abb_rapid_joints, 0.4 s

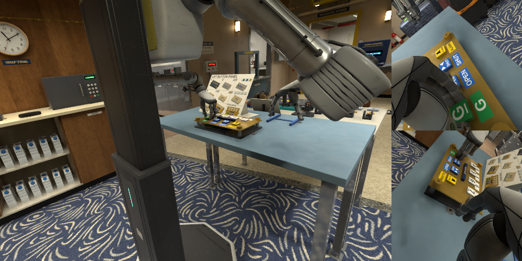R joints -5 47 -10 130 72 -79 -45, 395 -289 973, 0 0 -100, 18 98 0, 104, tips 9 -10 133, 26 112 135, 7 112 136, -11 44 72. L joints 17 50 -55 126 59 -57 -29, 389 136 913, 0 1 -100, 0 100 1, 27, tips 15 -29 134, 26 -71 135, 7 -72 135, -11 -47 60. Torso joints 918. Base. Camera -355 -594 1196, 62 71 -33, 73 -68 -9
T_ROB_R: MoveAbsJ [-5.4,46.7,-10.3,129.6,72.2,-78.7,-44.7], vmax, fine, tool0;
T_ROB_R: g_MoveTo 103.7;
T_ROB_R: Set_thumb [8.7,-10.2,133.0];
T_ROB_R: Set_index [26.0,111.8,134.6];
T_ROB_R: Set_middle [7.1,112.4,135.6];
T_ROB_R: Set_ring [-10.6,43.8,71.8];
T_ROB_L: MoveAbsJ [17.4,50.4,-54.7,126.0,58.9,-56.6,-29.5], vmax, fine, tool0;
T_ROB_L: g_MoveTo 26.5;
T_ROB_L: Set_thumb [15.0,-28.7,133.9];
T_ROB_L: Set_index [25.6,-71.3,135.3];
T_ROB_L: Set_middle [7.2,-71.6,135.2];
T_ROB_L: Set_ring [-10.8,-46.6,59.9];
Set_torso [918.2];
Set_base [0.0,0.0,0.0];

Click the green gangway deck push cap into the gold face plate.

T_ROB_R: Set_thumb [8.4,-9.6,132.9];
T_ROB_R: Set_index [26.0,112.0,134.6];
T_ROB_R: Set_middle [7.1,112.1,135.2];
T_ROB_R: Set_ring [-10.5,43.7,71.3];
T_ROB_L: MoveAbsJ [17.5,50.4,-54.7,126.2,58.9,-56.8,-29.3], vmax, fine, tool0;
T_ROB_L: g_MoveTo 28.7;
T_ROB_L: Set_thumb [15.0,-27.6,133.9];
T_ROB_L: Set_index [25.6,-73.0,135.7];
T_ROB_L: Set_middle [7.3,-72.8,135.2];
T_ROB_L: Set_ring [-10.8,-45.7,60.5];
